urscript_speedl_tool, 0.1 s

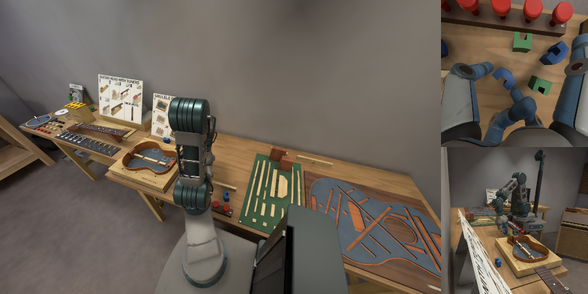R -98 665 493, -14 96 -24, -52 14 84, 50, tips 0 -68 158, 126 0 136, 0 1 152, 23 0 98. Base. Head -69 43. Camera 694, 0 68 73, 100 0 0

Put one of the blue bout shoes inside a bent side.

speedl(in_tool([0.000, 0.000, 0.000, 0.00, 0.00, 0.00]), a=5)
rq_move(175)
set_thumb([0.000, 0.000, 0.000])
set_index([0.000, 0.000, 0.000])
set_middle([0.000, 0.000, 0.000])
set_ring([0.000, 0.000, 0.000])
set_base([0.000, 0.000, 0.00])
set_head([0.00, 0.00])
